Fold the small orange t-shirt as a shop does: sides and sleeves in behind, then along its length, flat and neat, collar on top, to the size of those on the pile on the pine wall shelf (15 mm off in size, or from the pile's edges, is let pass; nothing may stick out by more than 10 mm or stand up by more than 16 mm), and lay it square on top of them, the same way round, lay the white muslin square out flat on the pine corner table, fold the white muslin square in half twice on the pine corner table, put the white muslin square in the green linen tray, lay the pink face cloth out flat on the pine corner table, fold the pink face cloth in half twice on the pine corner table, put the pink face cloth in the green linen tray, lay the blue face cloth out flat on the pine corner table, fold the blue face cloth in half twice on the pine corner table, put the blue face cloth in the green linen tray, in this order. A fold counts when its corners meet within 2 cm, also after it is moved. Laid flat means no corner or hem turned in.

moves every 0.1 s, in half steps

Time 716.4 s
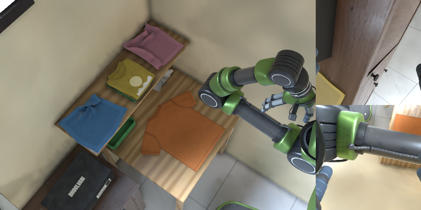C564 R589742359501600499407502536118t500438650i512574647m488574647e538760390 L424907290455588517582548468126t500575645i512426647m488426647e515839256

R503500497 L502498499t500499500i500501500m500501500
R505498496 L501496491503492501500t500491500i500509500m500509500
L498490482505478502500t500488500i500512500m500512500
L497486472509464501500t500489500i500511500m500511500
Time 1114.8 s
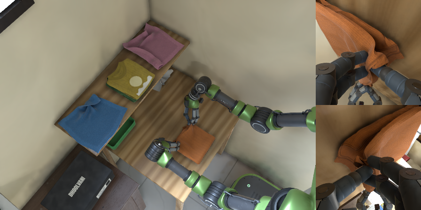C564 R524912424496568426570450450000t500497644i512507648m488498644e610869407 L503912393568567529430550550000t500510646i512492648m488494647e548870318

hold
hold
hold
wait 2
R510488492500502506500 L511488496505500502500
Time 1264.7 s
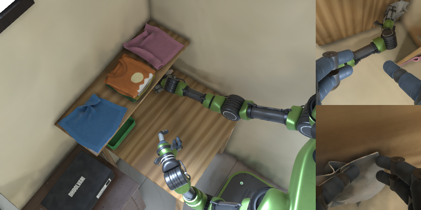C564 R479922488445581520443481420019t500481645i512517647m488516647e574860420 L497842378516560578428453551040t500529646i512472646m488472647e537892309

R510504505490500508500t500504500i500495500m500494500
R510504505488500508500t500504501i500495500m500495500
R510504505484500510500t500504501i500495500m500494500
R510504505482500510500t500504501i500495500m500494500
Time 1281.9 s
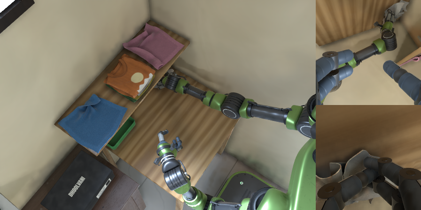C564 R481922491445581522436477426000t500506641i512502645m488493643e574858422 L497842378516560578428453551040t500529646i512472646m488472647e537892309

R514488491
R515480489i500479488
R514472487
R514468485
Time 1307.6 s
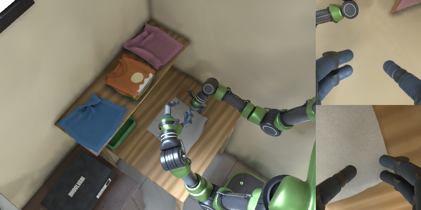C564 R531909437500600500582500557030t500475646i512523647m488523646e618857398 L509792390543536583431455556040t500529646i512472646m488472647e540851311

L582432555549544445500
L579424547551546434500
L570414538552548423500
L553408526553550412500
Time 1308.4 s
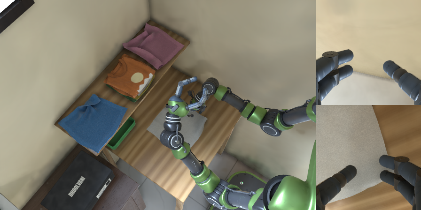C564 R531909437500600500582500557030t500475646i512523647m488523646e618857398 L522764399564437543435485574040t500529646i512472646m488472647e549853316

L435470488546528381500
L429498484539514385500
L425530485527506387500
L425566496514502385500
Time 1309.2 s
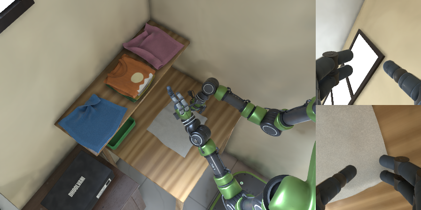C564 R531909437499600500582500557030t500475646i512523647m488523646e618857398 L498785401457414528461546580040t500529646i512472646m488472647e570860306

L493718561476532367500
L519730563478536360500
L530744551481532352500
L518748521488518346500
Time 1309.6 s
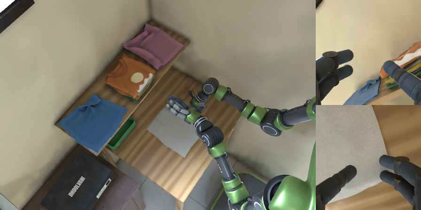C564 R531909437499600500582500557030t500475646i512523647m488523646e618856399 L498822411417469546519562576040t500529646i512472646m488472647e575861300

L495738485493498348500
L480718454497480355500
L484694436496468364500
L499672429495462373500
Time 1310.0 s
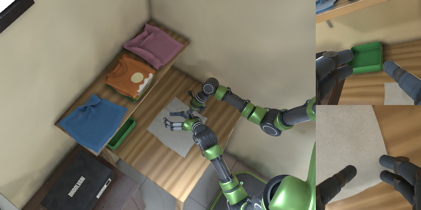C564 R531909437499600500582500557030t500475646i512523647m488523646e618856399 L495858404416538538551535579040t500529646i512472646m488472647e574861299

L517648427494460384500
L532624428491460393500
L544602430490462402500
L548580437489466413500
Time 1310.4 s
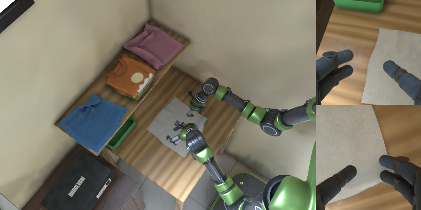C564 R531909437499600500582500557030t500475646i512523647m488523646e618856399 L500879393445581521546509588040t500529646i512472646m488472647e572861301

L550564443490468421500
L550548449489472432500
L546534455490476440500
L542524461490480451500
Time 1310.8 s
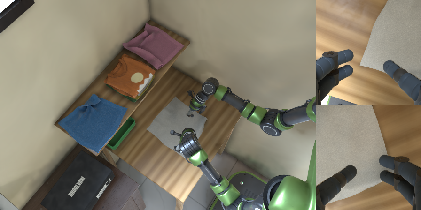C564 R531909437499600500582500557030t500475646i512523647m488523646e618856398 L508887386473596511535499594040t500529646i512472646m488472647e571861301

L533516468491484461500
L528510476494488470500
L518504483495492480500
L511502490
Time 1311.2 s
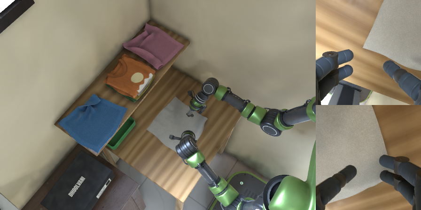C564 R531909437499600500582500557030t500475646i512523647m488523646e618856398 L513889381491599506527497596040t500529646i512472646m488472647e570861301

hold
hold
hold
R502504499 L493522515499500496500t500498500i500501500m500502500
R502510499 L485546530496500495500t500495500i500505500m500505500
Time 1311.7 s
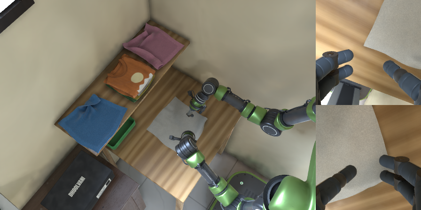C564 R531909437499600500582500557030t500475646i512523647m488523646e618856399 L513890381493600505527497596039t500529646i512472646m488472647e569861302

R502516499 L477566544496500495500
R503520501 L474576549496500495500t500498500i500501500m500501500
R503520501 L472578550496500495500t500494498i500504499m500504499
R503520501 L474578549496500495500t500499500i500501500m500501500
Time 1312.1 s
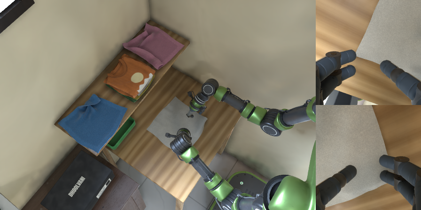C564 R532912437500600500582500557030t500475646i512523647m488523646e618857399 L509901389496600502527499596031t500524645i512476646m488476646e564859307

R502518499 L474578549496500495500
R502518499 L476574546498500494500t500502501
R502522499 L483564536499500496500
R502526499 L488552521
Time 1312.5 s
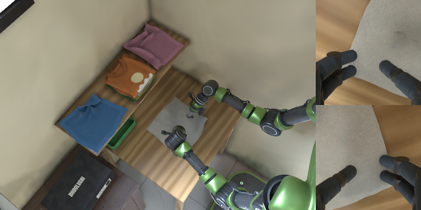C564 R532916438500600500582500557030t500475646i512523647m488523646e618856399 L505913396500600500527500596029t500524646i512477646m488477646e558857314

R502528499 L495542510
R501528497 L498538505500500500500
R501528497 L499536503
R501528497 L498534501
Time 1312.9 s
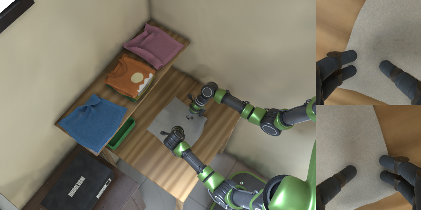C564 R532920438500600500582500557030t500475646i512523647m488523646e618856399 L504920398500600500527500596030t500524646i512477646m488477646e557856316

R502522499 L498524501
hold
R502504499
hold
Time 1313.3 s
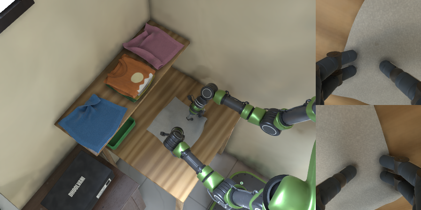C564 R532923438499600500582500557030t500475646i512523647m488523646e617856399 L504923398500600500527500596030t500524646i512477646m488477646e556855317

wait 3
R499498498 L500500500
hold
Ri500501500
R501498497
hold
Lt500501499
hold
R502498495 L503500497
R514498485 L512500485
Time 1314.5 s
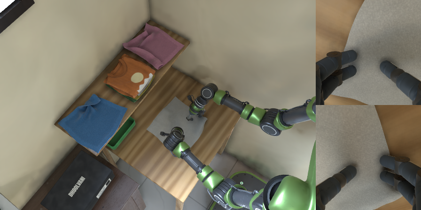C564 R532923437499600500582500557031t500475646i512523647m488523646e617856399 L504923398500600500527500596030t500524645i512477646m488477646e556855317

R524500471 L524500471t500500501i500501501
R535500461 L535500459
R540500455 L541500452
R541498452 L543500452
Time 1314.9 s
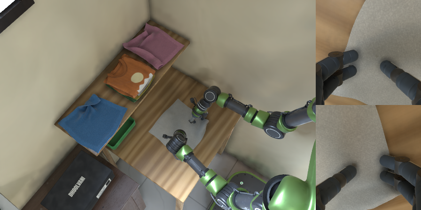C564 R536923433499600500582500557030t500475646i512523647m488523646e623858395 L508923393500600500527500596029t500524646i512479647m488477646e561858312

R541498452 L543500452i500499500
R541500454 L541500452i500498500
R541500454 L541500452
R541500454 L541500452
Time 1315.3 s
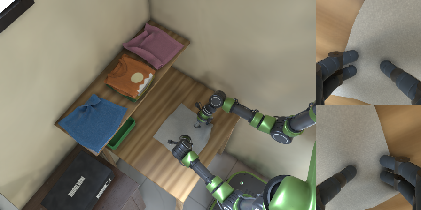C564 R541923426499600500582500557030t500475646i512523647m488523646e630860389 L513923387500600500527500596029t500524646i512478647m488477646e567860305

R541498452 L541500452i500498500
R541500452 L541500454
R541500454 L541500454
R541500454 L541500454
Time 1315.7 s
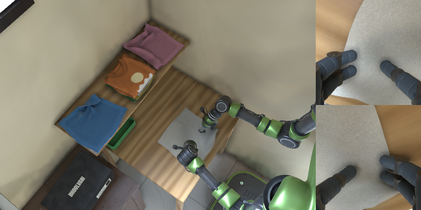C564 R548923418499600500582500557030t500475646i512523647m488523646e638862384 L520923379500600500527500596030t500524646i512477647m488477646e573861298

R541498454 L541500452
R541500454 L541500452
R541500454 L541500452t500499499
R541500452 L541500454
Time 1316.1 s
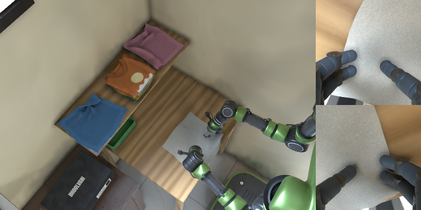C564 R555923411499600500582500557030t500475646i512523647m488523646e645862380 L527923372500600500527500596030t500524646i512476646m488477646e580862291

R541500452 L541500454
R541500452 L541500454
R538500455 L540500455t500501501i500500501
R529500467 L529500467
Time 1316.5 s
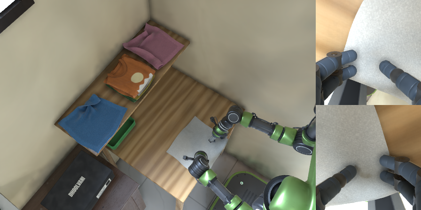C564 R561923404499600500582500557030t500475646i512523646m488523646e653861376 L533923365500600500527500596029t500524645i512477647m488477646e586861284

hold
hold
Ri500499500
Li500499500
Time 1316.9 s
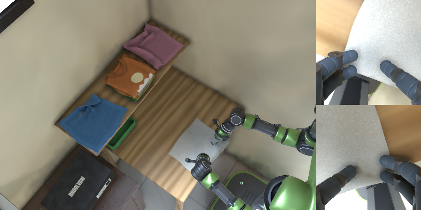C564 R563923402499600500582500557030t500475646i512523647m488523646e655861375 L535923362500600500527500596030t500524646i512478647m488477646e588861282

hold
hold
hold
Ri500501500
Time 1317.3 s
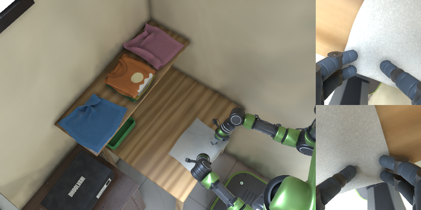C564 R563923402500600500582500557030t500476646i512523646m488523646e655861375 L535923362500600500527500596030t500524646i512477647m488477646e588861282

Lt500499499i500498500
hold
hold
hold
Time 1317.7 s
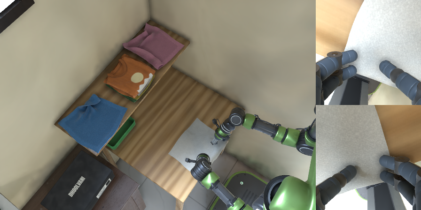C564 R563923402500600500582500557030t500476646i512523646m488523646e655861375 L535923362500600500527500596029t500523645i512477646m488477646e588861282

hold
Rt500501500i500500501
Lt500501501
hold
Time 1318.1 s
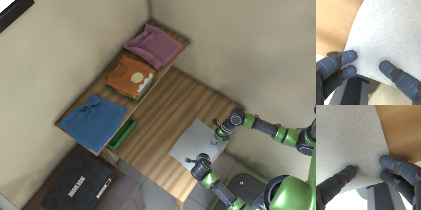C564 R563923402499600500582500557030t500476646i512523647m488523646e655861375 L535923362500600500527500596029t500523645i512477646m488477646e588861282

hold
Ri500501500
Li500499501
Rt500499500
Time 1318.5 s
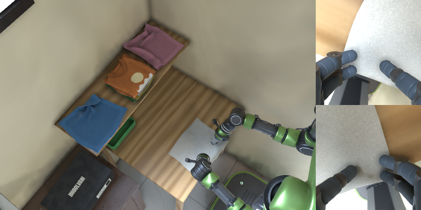C564 R563923402500600500582500557029t500476646i512523647m488523646e655861375 L535923362500600500527500596030t500524646i512477646m488477646e588861282

hold
hold
hold
R492500507 L491500505
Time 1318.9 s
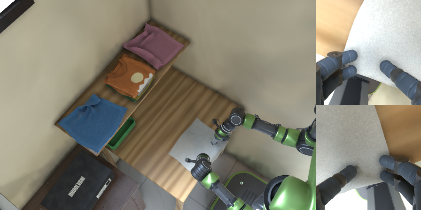C564 R563923402500600500582500557030t500476646i512523647m488523646e655861375 L535923362500600500527500596030t500524646i512477647m488477646e588861282

R482500515 L483500512
R471500520 L475500519
R468500524 L470500523i500499500
R466500524 L468500524
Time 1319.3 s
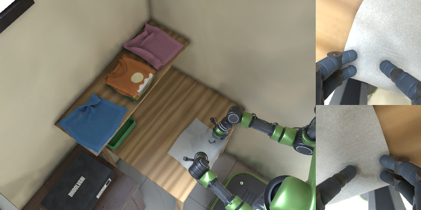C564 R559923404500600500582500557030t500476646i512523647m488523646e651861377 L532923365500600500527500596030t500524646i512477647m488477646e585861285

R466500524 L468500524
R466498524 L469500521
R466498524 L469500521
R466498524 L471500520
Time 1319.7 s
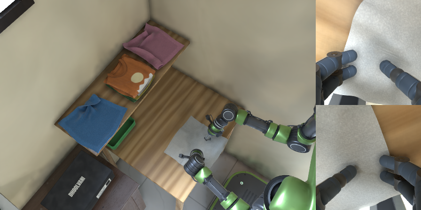C564 R554923408500600500582500557030t500476646i512523647m488523646e645862380 L527923368500600500527500596030t500524646i512477647m488477646e581862289

R468500524 L470500523
R468498524 L472500522
R468500524 L470500523t500500499
R466498524 L471500520
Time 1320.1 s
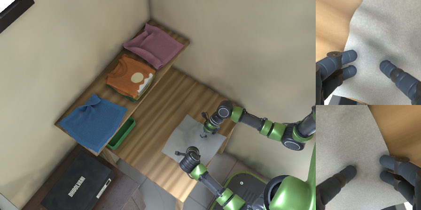C564 R548923412500600500582500557030t500476646i512523647m488523646e640862383 L522923372500600500527500596030t500524646i512477647m488477646e577862293

R466500524 L470500523
R466498524 L470500523i500500501
R470498523 L471500520t500500501i500501500
R478500516 L479500513
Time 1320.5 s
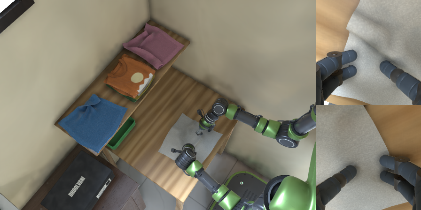C564 R543923416500600500582500557030t500476646i512523647m488523646e634861386 L517923376500600500527500596030t500524645i512477647m488477646e573861298

R488496508 L488498508
R497482503 L497484503
R500466500 L500466500i500499500
R502452499 L502452499
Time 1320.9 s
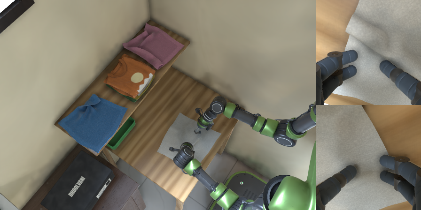C564 R541921417499600500582500557030t500476646i512523647m488523646e632861387 L515921377500600500527500596029t500524646i512477647m488477646e572861299

R502448499 L502448499
R502460499 L502460499
hold
hold
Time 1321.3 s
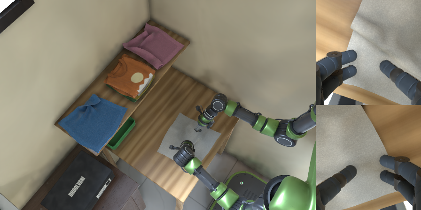C564 R541915417499600500582500557030t500476646i512523647m488523646e633861387 L515915377500600500527500596030t500524646i512477647m488477646e572861299

hold
Li500501500
hold
R498498501t500503500i500497500m500498501 L498498501t500498500i500503500m500502500
R480494511500496500500t500505499i500496499m500497500 L478496510500504500500t500495498i500503499m500503499
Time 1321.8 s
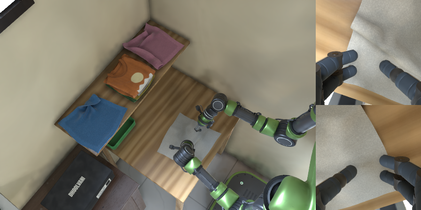C564 R541914418499600500582500557029t500477646i512522647m488522647e632861387 L515914377500600500527500596028t500523646i512478647m488478646e572861299

R460492524500494500500t500503500i500497500m500498500 L456492521500506500500t500498500i500502500m500502500
R441488537500492500500t500506499i500495499m500496499 L439488531500508500500t500495498i500504499m500503499
R432488542500490500500t500499500i500500501m500499500 L432488536500510500500t500501501i500499501m500499501
R432488542500490500500i500501500m500501500 L430488536500510500500i500500501m500500501
